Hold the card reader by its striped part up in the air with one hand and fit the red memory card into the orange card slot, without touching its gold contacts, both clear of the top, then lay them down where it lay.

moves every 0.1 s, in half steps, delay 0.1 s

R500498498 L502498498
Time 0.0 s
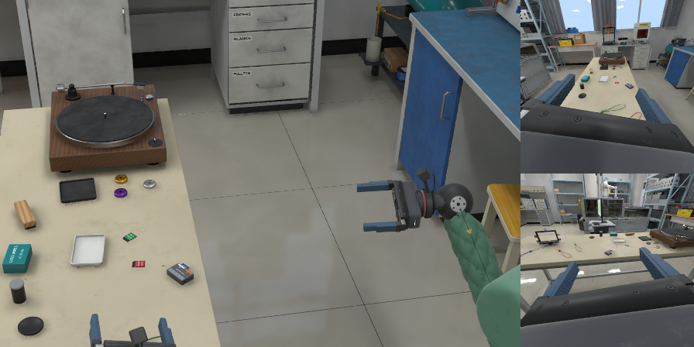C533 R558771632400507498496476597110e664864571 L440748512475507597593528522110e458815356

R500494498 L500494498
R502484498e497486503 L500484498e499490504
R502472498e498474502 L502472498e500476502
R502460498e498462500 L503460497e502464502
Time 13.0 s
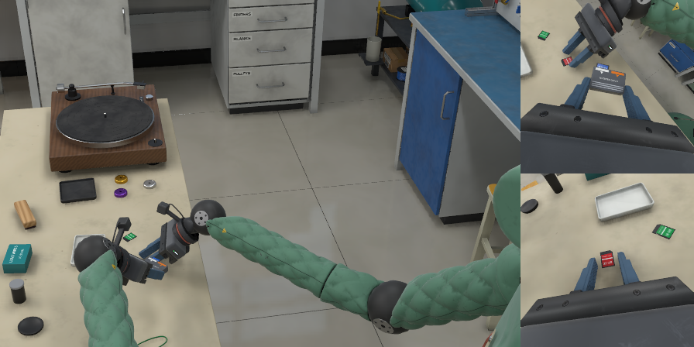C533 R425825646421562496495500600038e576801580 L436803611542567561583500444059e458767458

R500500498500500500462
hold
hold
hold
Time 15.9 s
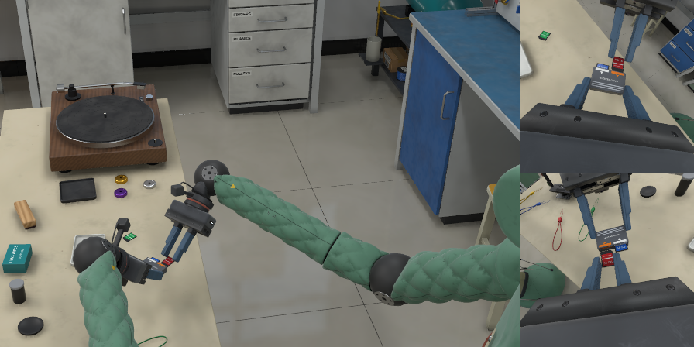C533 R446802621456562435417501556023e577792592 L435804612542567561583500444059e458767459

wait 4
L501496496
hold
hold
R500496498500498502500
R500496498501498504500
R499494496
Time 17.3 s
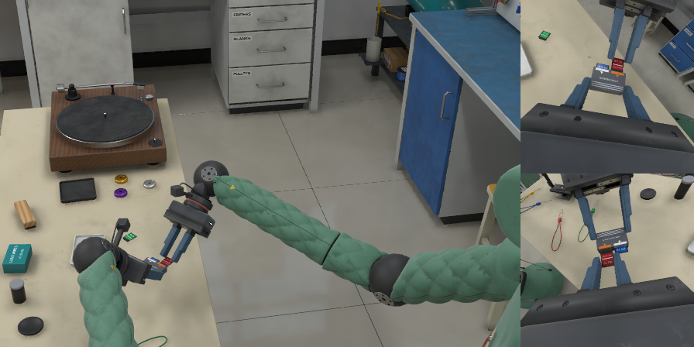C533 R445802621455561435417499556023e577792592 L435804612542567561583500444059e458767459

R496496489
R494496488
R495496487
R496496489 L500494498502500498500
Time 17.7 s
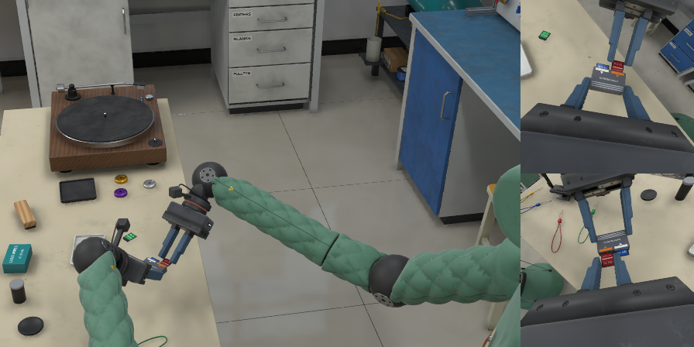C533 R444802619455561435417499556023e576792591 L435804612542567561583500444059e458767459

hold
hold
hold
hold
R501496496500500500510
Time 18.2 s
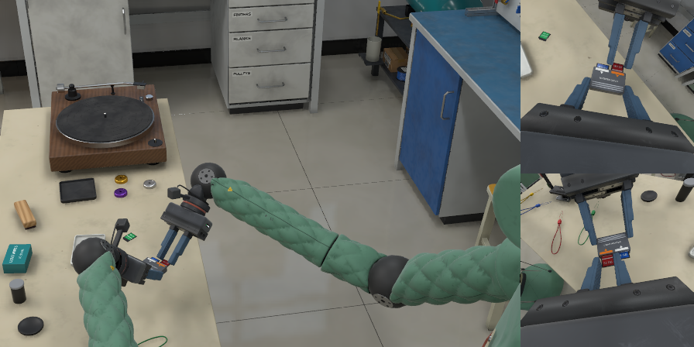C533 R444802618455561435417499556023e576792591 L435804612542566562582500443059e458767459

R501496496500500500508
L501496496
hold
R502496500
R506498508
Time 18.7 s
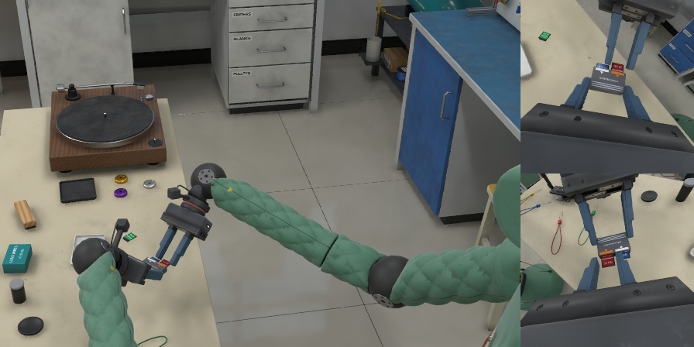C533 R444802618455561435417499556031e576792591 L435804612542566562583500444059e458767458

R511498513e484488500
R508500508
R504500501
hold
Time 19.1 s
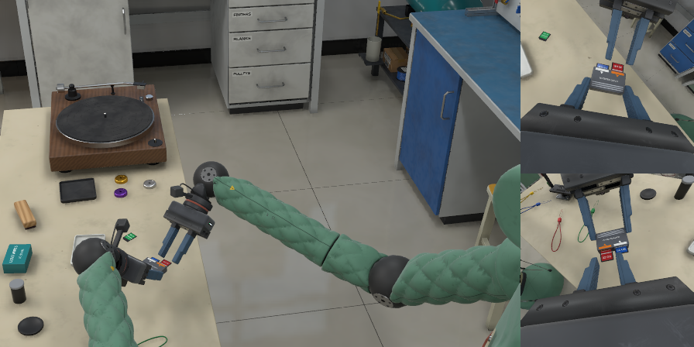C533 R445803620455561435417499556031e577792591 L435804612542566562583500444059e458767458

hold
R501496496500500500469
hold
hold
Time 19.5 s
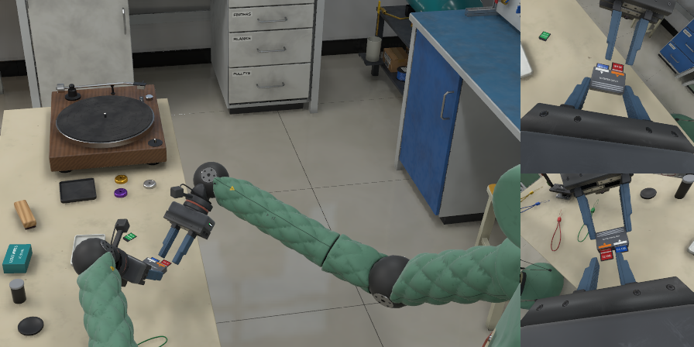C533 R445803621455561435417499556017e577792591 L435804612542566562583500444059e458767458

R500496498
hold
R498496491
R495496487
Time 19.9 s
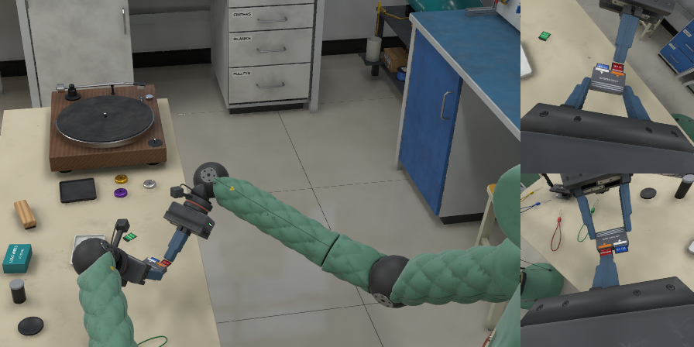C533 R445803620455561435417499556000e577792591 L435804612542566562583500444059e458767458

R493496486
R493494486
R493496486 L502494498500500500500
R495496487
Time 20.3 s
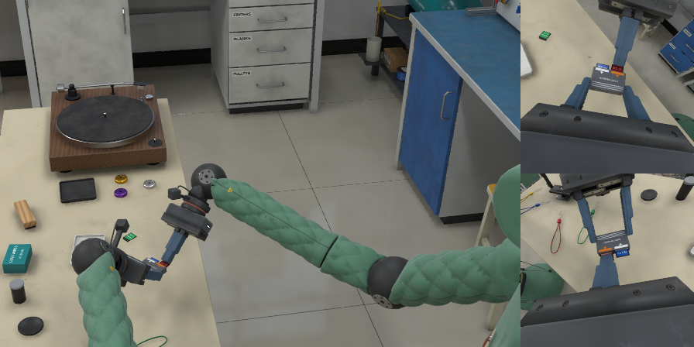C533 R443803618455561435417499556000e576793590 L435804611542566562583500444059e458767458

R496496491
R498496491
hold
hold
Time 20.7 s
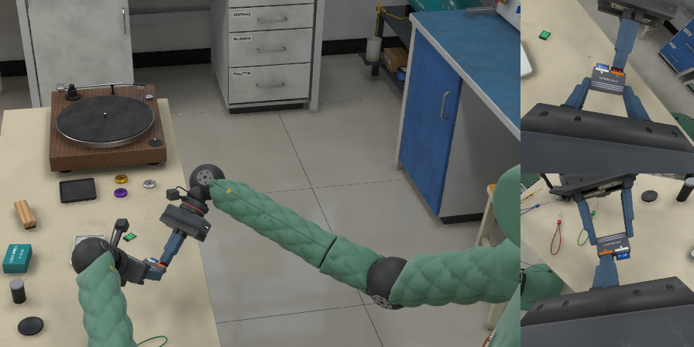C533 R443803617455561435417499556000e576793590 L435803611542567561582500443059e458767458

L504496501
R504498501
R512496511 L505498503
R523494524 L510502510500502500500
R532492532 L513504515500504500500
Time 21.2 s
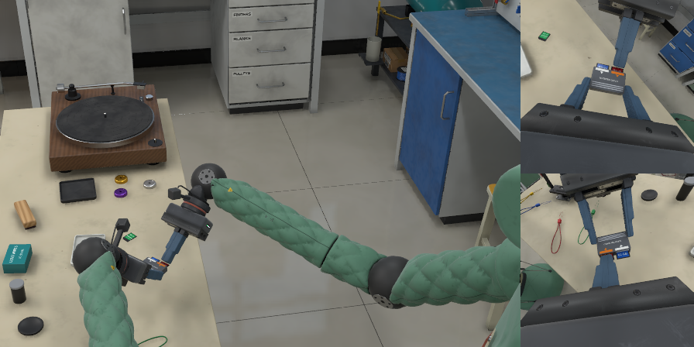C533 R445802620455561435417499556000e577792592 L435804613543566561582500443059e459767460

R522492521 L512502511500504500500e512484540
R509494506 Le499472524
Le490464516
R499496496 L497494495e490460518
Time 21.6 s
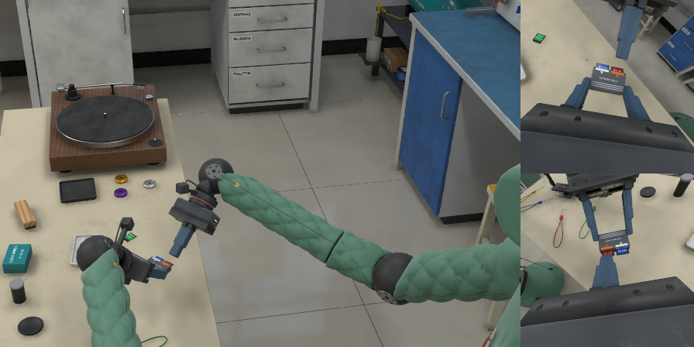C533 R448802623455561435417499556000e579792593 L437805614544567561581500442059e457762461

R501496496500500500540 Le493462521
R515490507500500500540 L508502510500502500500
R533486520500500500540e500492508 L524516530500508500500
R543480526500500500540e508494510 L535526545500510500500
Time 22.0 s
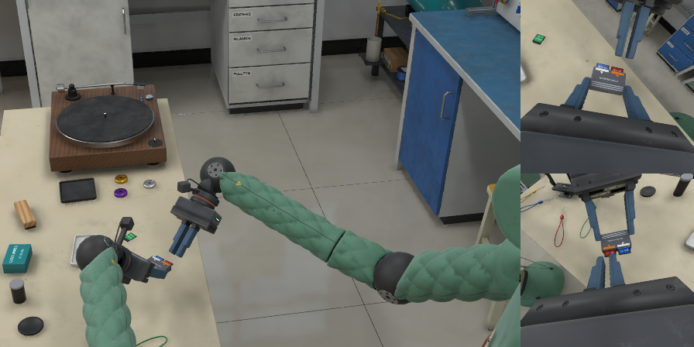C533 R451801626455561435417499556031e581792594 L439807618546566559579500439059e457757465

R544476522500500500539 L535528547500510500500
R546472516 L532530540502510500500
R545470510 L529532535502510500500
R543468508 L526536530500510500500
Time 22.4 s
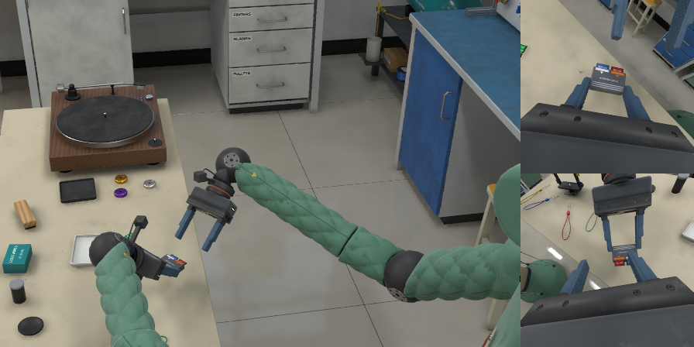C533 R461796630455561435417499556070e588793597 L445815627550566556575500433059e466758479

R539472507 L523536524500510500500
R528480502 L520534513500510502500
R516484500 L514526503500508502500
R509488498 L512516494
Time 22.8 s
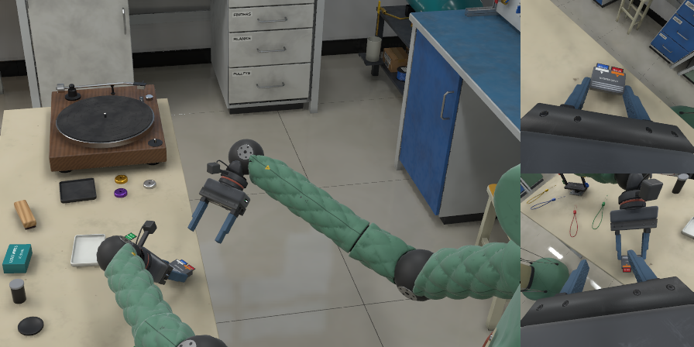C533 R467792631455561435417499556070e593794599 L448823632554566552569499428059e477756493

L511508488500502500500
L509502486
R501496496
L507494487
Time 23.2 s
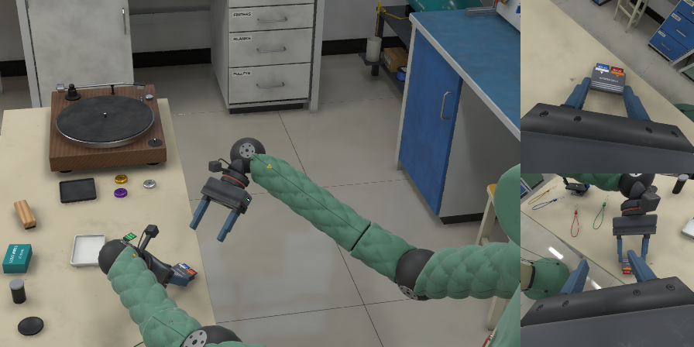C533 R467792631455561435417499556070e593794599 L449825632555566551569500427059e479756495

hold
hold
R500496498 L507494487500500500523
hold
hold
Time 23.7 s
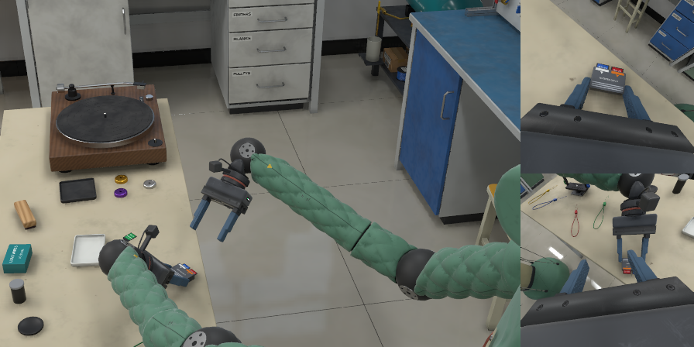C533 R467792631455561435417499556070e593794599 L449825632555566551569500427071e479756495

L507492489
hold
hold
L500486490500498500500
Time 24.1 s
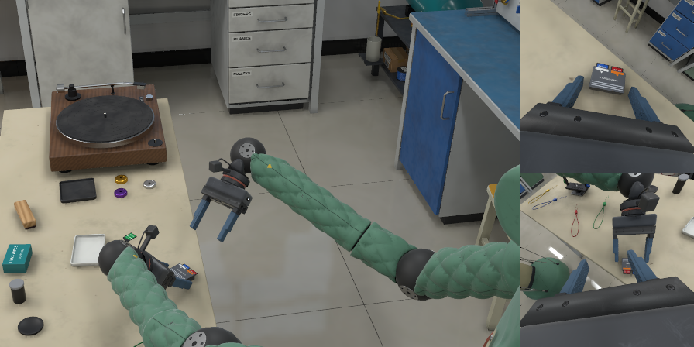C533 R467792631455561435417499556070e593794599 L449825632555566551569500427082e479756495

R501496496 L491474486500496502500
L479454477
L466434462e471472485
L461422454
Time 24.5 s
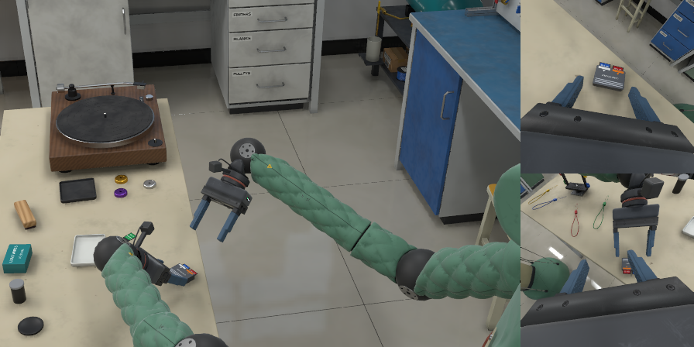C533 R467792631455561435417499556070e593794599 L444818629554567552570500428082e471755487

L458424452
L466436462500500500500
L476456472
L489476483
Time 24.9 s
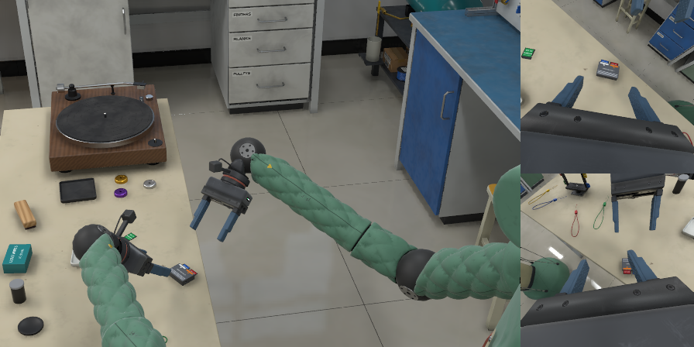C533 R467792631455561435417499556070e593794599 L437805621553567552570500428082e461751477

L496488491
R500496498
hold
hold
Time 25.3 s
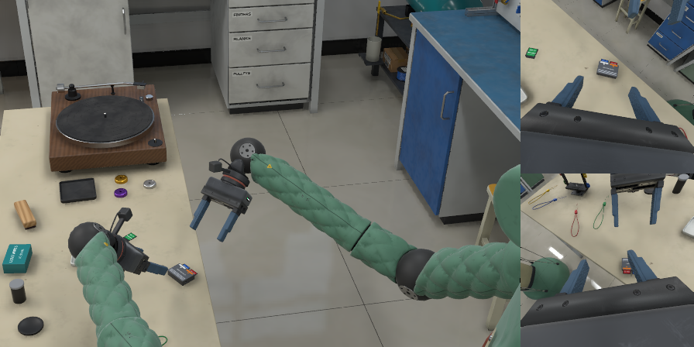C533 R467792631455561435417499556070e593794599 L436804620553567552570500428082e461750476

hold
R501496496
L501494496
L501494496
hold
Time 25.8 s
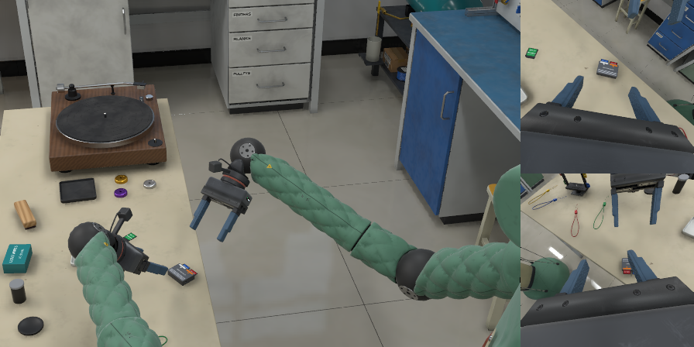C533 R467792631455561435417499556070e593794599 L436804620553567552570500428082e461750476

hold
hold
hold
hold
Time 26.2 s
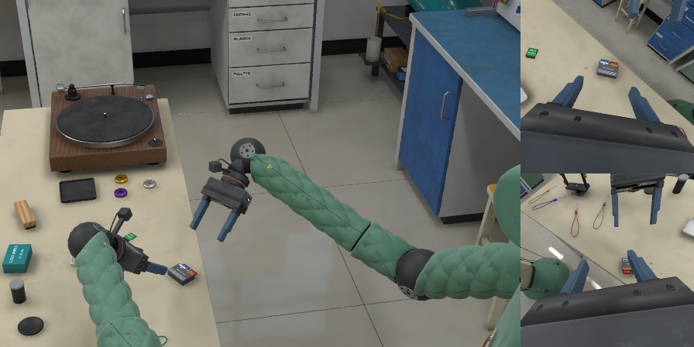C533 R467792631455561435417499556070e593794599 L436804620553567552570500428082e461750476

hold
hold
hold
hold
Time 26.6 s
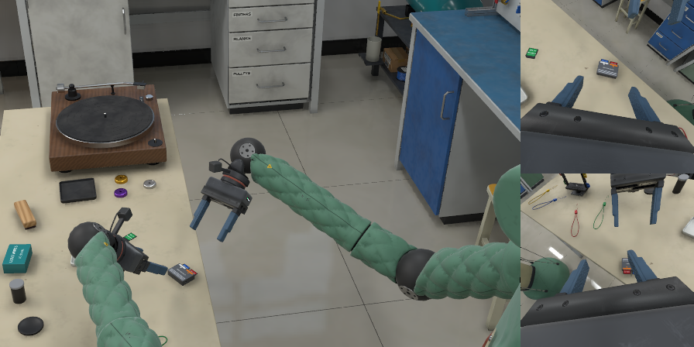C533 R467792631455561435417499556070e593794599 L436804620553567552570500428082e461750476

done
